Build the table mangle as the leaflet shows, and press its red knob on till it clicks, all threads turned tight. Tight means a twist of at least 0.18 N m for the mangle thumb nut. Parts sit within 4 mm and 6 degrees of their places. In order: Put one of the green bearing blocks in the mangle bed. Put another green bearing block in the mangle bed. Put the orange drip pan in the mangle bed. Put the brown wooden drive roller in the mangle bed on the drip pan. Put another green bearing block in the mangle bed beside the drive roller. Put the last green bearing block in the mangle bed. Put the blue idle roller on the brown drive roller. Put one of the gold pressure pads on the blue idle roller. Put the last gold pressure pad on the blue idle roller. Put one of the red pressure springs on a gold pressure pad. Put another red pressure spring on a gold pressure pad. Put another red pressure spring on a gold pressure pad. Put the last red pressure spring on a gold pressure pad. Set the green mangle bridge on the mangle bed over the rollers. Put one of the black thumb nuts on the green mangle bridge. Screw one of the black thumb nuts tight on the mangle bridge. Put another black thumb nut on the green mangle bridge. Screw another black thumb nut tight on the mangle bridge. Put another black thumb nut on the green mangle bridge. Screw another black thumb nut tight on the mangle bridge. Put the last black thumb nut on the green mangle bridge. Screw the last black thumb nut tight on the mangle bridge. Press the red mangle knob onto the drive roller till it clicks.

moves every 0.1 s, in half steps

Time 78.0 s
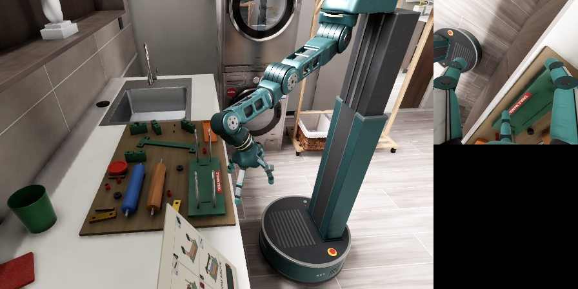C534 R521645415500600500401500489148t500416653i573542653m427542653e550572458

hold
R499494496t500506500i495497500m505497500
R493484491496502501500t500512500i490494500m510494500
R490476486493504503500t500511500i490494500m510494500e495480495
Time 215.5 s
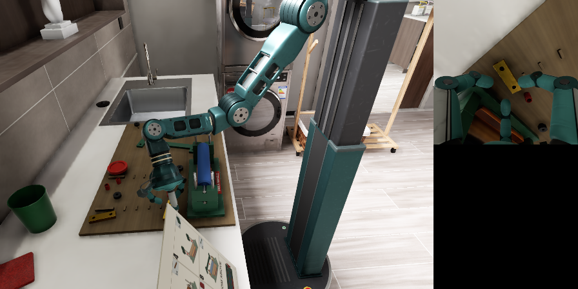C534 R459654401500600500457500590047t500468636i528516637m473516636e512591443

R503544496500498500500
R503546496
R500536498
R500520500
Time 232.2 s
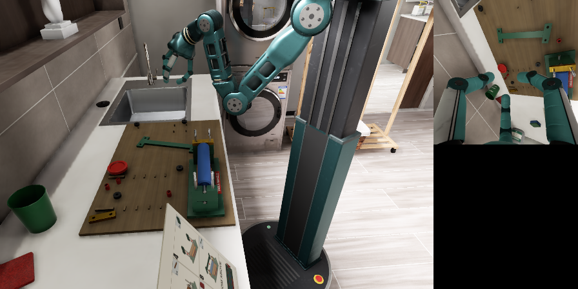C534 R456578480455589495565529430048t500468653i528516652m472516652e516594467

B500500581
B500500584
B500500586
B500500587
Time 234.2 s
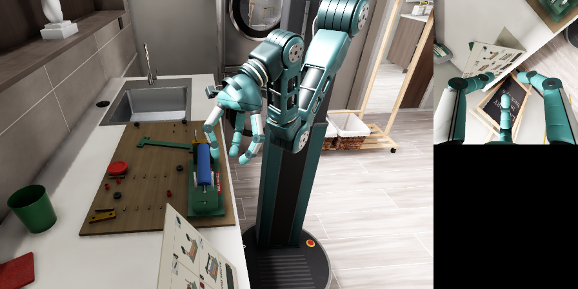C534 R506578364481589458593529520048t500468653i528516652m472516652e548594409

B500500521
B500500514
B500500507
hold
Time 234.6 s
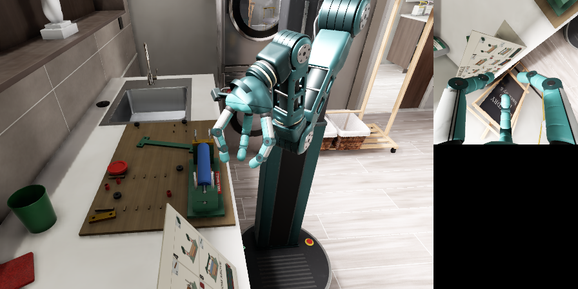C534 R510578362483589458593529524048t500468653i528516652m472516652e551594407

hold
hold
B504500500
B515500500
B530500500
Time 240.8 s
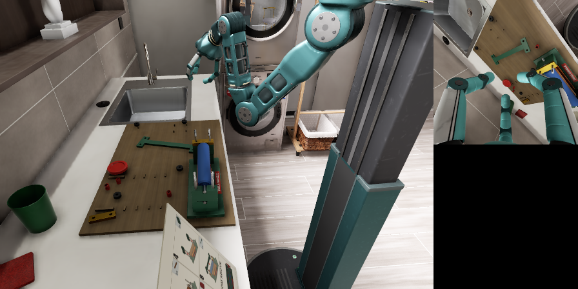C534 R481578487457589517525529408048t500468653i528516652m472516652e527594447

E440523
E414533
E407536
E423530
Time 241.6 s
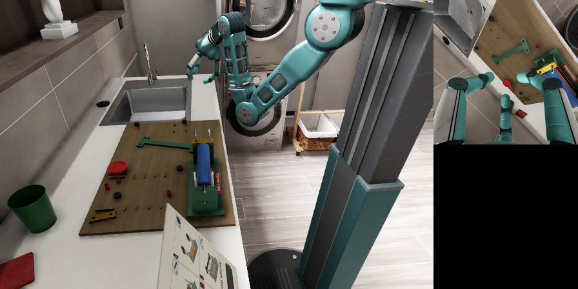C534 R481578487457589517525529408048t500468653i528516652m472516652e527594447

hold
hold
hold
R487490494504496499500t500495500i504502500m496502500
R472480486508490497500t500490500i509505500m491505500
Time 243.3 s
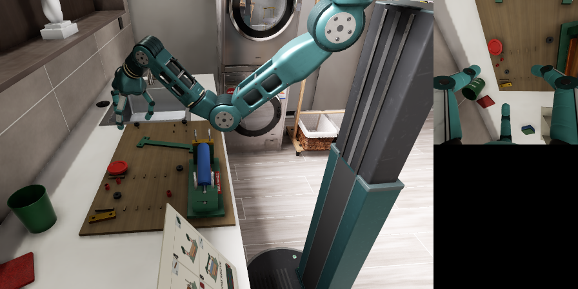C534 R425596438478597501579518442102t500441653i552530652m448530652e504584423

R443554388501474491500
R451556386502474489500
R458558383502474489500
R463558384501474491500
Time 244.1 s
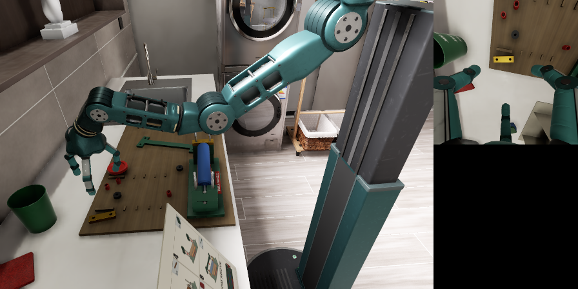C534 R410618393493600498596506473102t500441653i552530652m448530652e496573402

R481518458499492498500
R485508480
R492500494
R497500499
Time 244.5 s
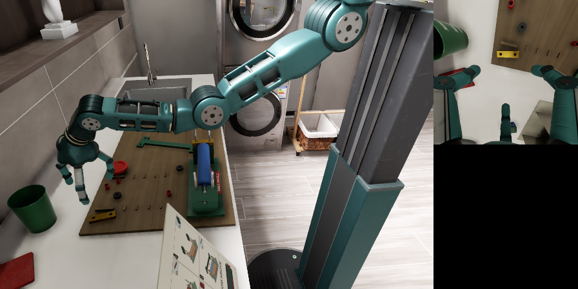C534 R408620389493600498597506475102t500441653i552530652m448530652e493568399

R500500500500500500500
hold
hold
hold
R501508502e501510502
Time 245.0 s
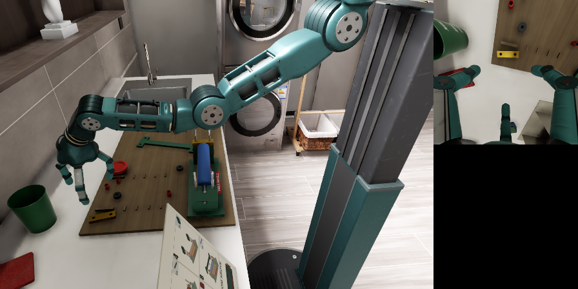C534 R408620389493600498597506475102t500441653i552530652m448530652e493568399

R501522502e500524500
R501538502e500538500
R500548500e500544500
R499554498e500544500
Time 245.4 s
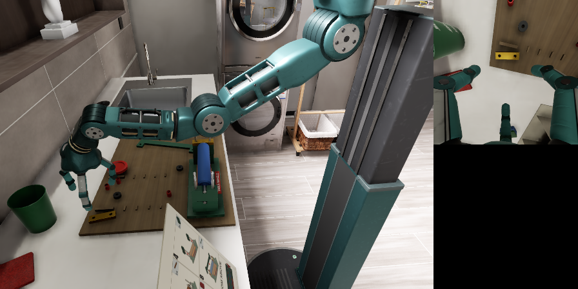C534 R408627389493600498597506475102t500441653i552530652m448530652e493575399

R499552498e500544500
R500546500e500544500
R501540502e500544500
R501542502e500544500
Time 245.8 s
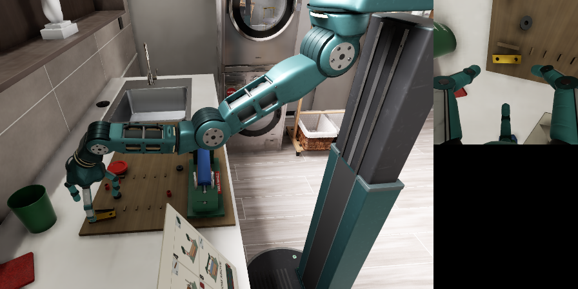C534 R408638389493600498597506475102t500441653i552530652m448530652e493584399

R500542500e500544500
R500542500e500544500
R500534500e500542500
R500520500e500532500
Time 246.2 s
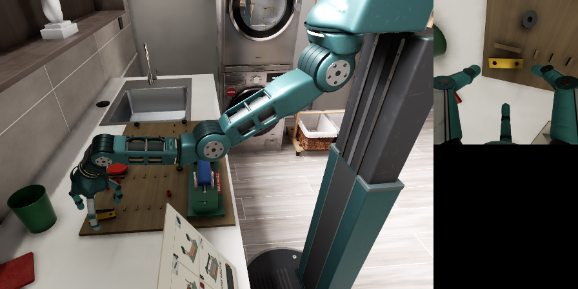C534 R408646389493600498597506475102t500441653i552530652m448530652e493593399

hold
hold
hold
hold
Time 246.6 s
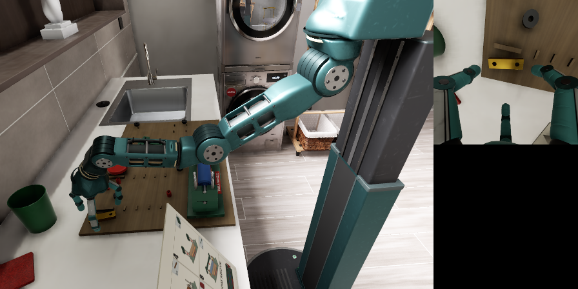C534 R408647389493600498597506475102t500441653i552530652m448530652e493595399

hold
R497516499
R497532499
R496540499
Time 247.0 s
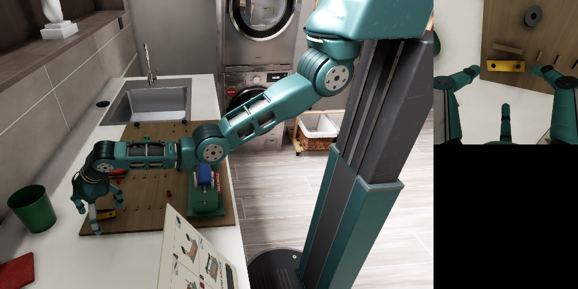C534 R408651389494600498597506475102t500441653i552530652m448530652e493595399

R496538499
R497530499
R499522498
hold
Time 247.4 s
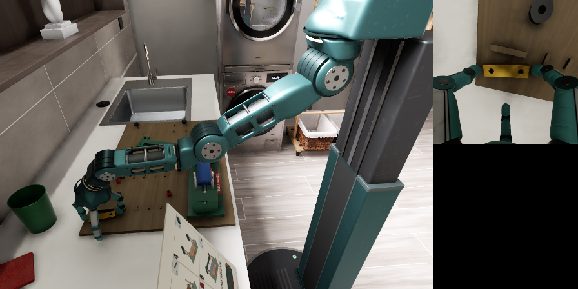C534 R407657388494600498597506475102t500441653i552530652m448530652e492593399

hold
hold
R501502502
Rt500509500i492495500
hold
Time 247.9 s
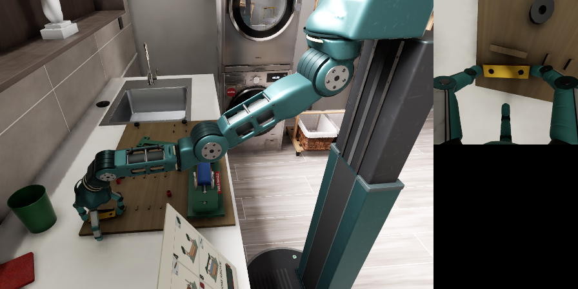C534 R407657389493600498597506475096t500446653i548528652m448530652e492593399

Ri490494500
Rt500505499i491495499
Rt500508499i490494499
Rt500511498i490494499
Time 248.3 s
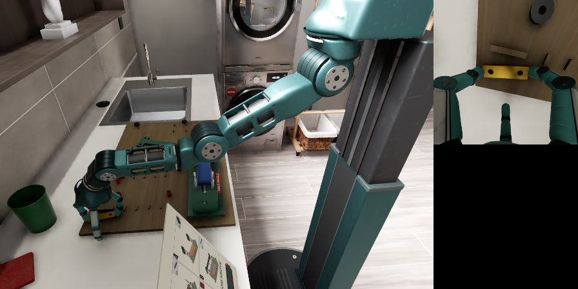C534 R407657389493600498597506475092t500449652i545526652m448530652e492593399

Rt500513498
Rt500511499
Rt500508500i491495499
hold
hold
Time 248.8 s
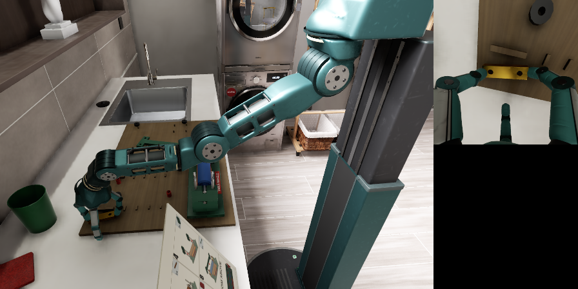C534 R407657389493600498597507475088t500453652i544525652m448530652e492593399

R508504493
R514504487
R523504480
R528504478
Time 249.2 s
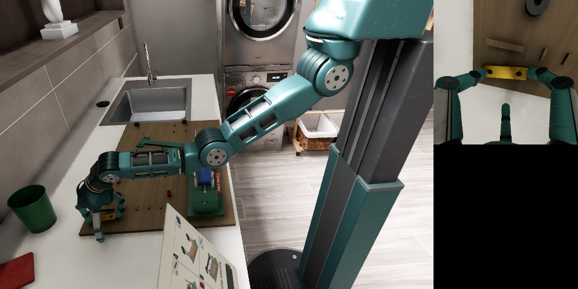C534 R410657386492600498597507475088t500452652i543525652m448530652e495597398

R530504477
R530504477
R527504480
R520504485
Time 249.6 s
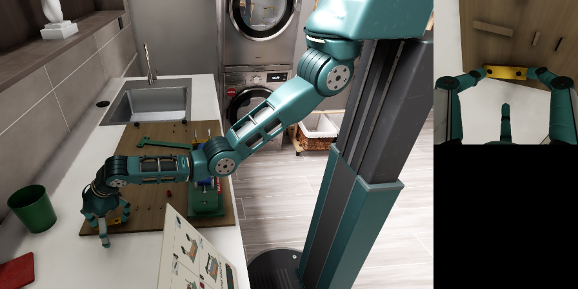C534 R415657382492600498597507475088t500452652i543525652m448530652e500604396

R514504491
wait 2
R503504497
Rt500499500i501500500
hold
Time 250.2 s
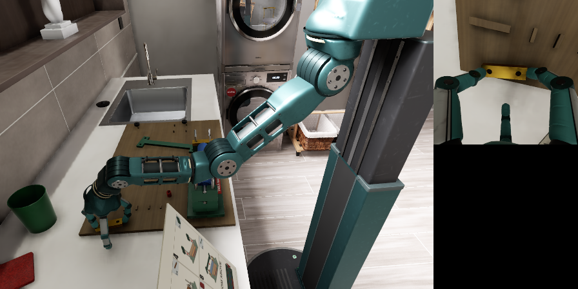C534 R416657382492600498597507475088t500451652i543525652m448530652e501605396

R503500497
R501488497i501500500m499501500
R499472498t500499500i502501500m498501500
R497452499t500496500i504502500m496502500
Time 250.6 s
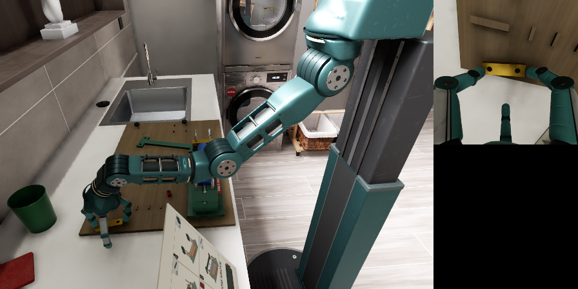C534 R416654381493600498597506475091t500449652i544525652m448530652e501604396

R498440501t500491500i508505500m494503500
R501440502m497502500
R500452500m499500500
R498472501m502499500
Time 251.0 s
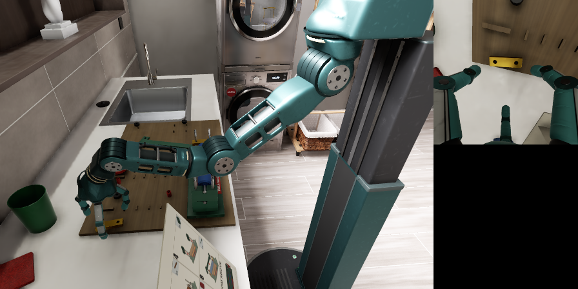C534 R416643381493600498597506475105t500441652i551529652m443533652e499602396

Rm503498500
R500500500m504498500
Rm503498500
R502498499
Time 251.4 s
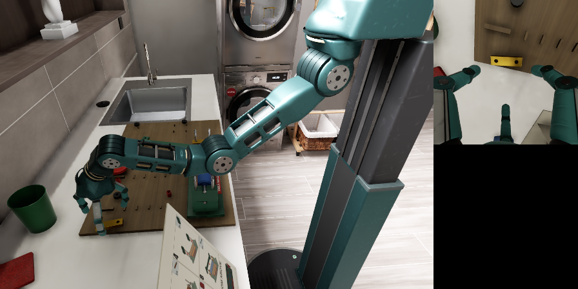C534 R416641381493600498597506475103t500441652i552530652m447531652e498601395

R500488500
R500474500
R500462500
R500460500
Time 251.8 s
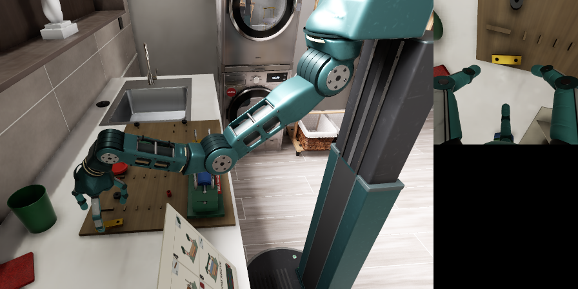C534 R416637381493600498597506475103t500441652i552530652m448530652e498600395

R500472500
hold
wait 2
Rt500498500i501501500m499500500
Rt500492501i506504501m494503501
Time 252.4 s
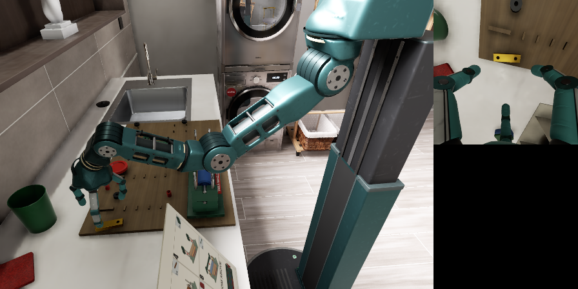C534 R416633381493600498597506475103t500440652i552530652m448530652e497599395

Rt500485502i514508502m487508502
Rt500481500i518510500m482510500
Rt500483499i514508499m486508499
Rt500490498
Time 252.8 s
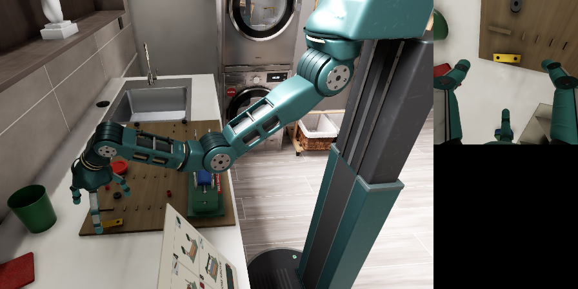C534 R416633381493600498597506475145t500419653i570540653m430540653e497599395

Rt500496499
hold
hold
R494496508501502497500t500510500i495497500m505497500
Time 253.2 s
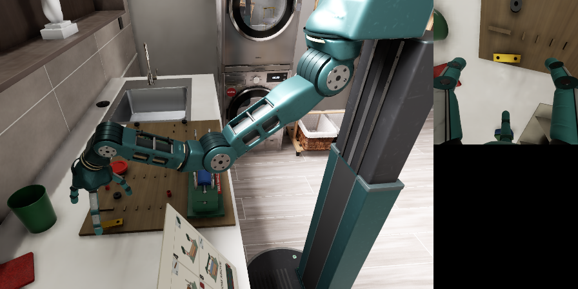C534 R416633381493600498597506475148t500415652i573542653m427542653e497599395

R489500516503504495500t500513500i490494500m510494500
R483528525503504495500t500512500i490494500m510494500
R484562529502504493500t500508500i491495500m509495500
R490576527t500505500i491495500m509495500
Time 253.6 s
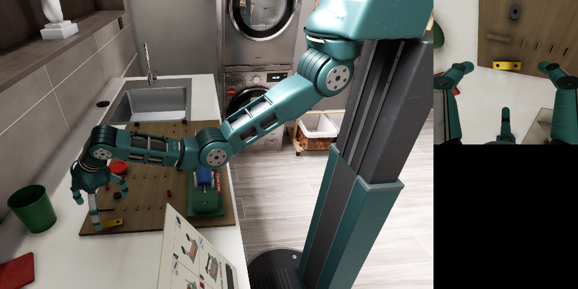C534 R414639386498600500596502472124t500430653i561535653m439535653e494596397

R494570519501502496500t500504500i491495500m509495500
R499558511t500505500i491495500m509495500
R499538504t500507500i491495500m509495500
R503522501t500508500i490494500m510494500
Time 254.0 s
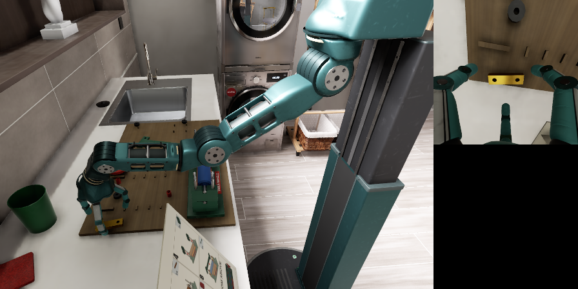C534 R413652389500600500596500472102t500437653i550529653m450529653e494596398

Rt500508500i490494500m510494500
Rt500508500i490494498m510494498
Rt500508500i490494492m510494492
Rt500508500i490494488m510494488
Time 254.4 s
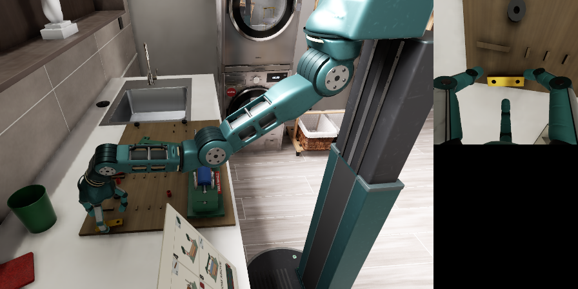C534 R413653389500600500596500472075t500447653i537521650m463521650e494597398

Rt500510498i491495487m509495487
Rt500512492i496498493m504498493
Rt500512489i498499496m502499496
Rt500510488i501500500m499500500
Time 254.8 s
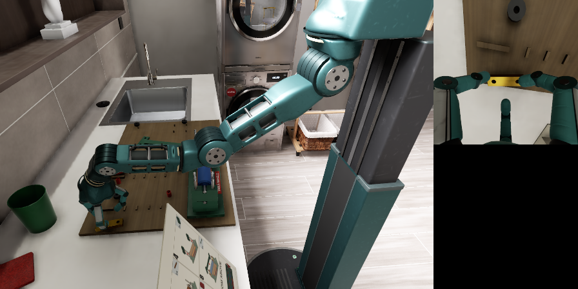C534 R413653389500600500596500472052t500462645i528516638m471517638e494597398

Rt500507498i495497497m505497497
Rt500498502i500500499m501500499
Rt500500498
Rt500501494
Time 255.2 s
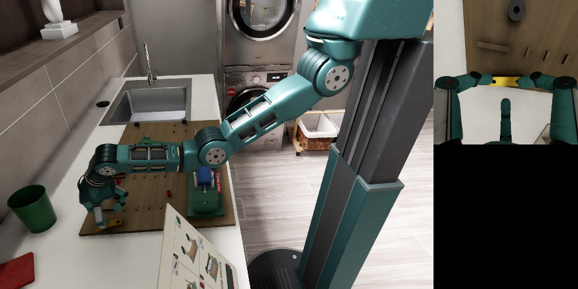C534 R413653389500600500596500472048t500466642i527516636m473516636e494597398

hold
hold
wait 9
R500510500
R498534501
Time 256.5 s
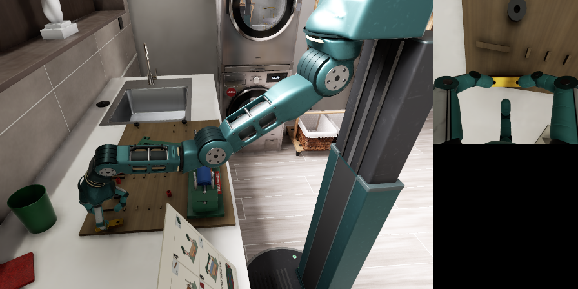C534 R413654389500600500596500472047t500468636i528516637m472516636e494597398

R498548501
R500546500
R500532500
hold
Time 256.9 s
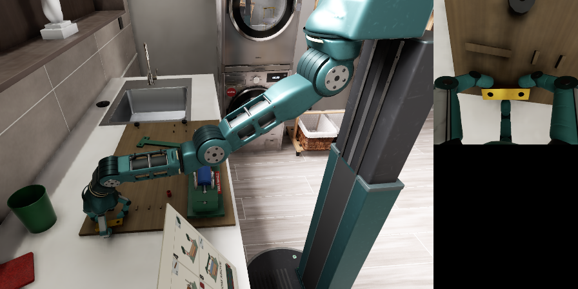C534 R413663389500600500596500472047t500468636i528516636m472516636e494595398

R500502500
hold
hold
Rt500504500i495497500m504497500
hold
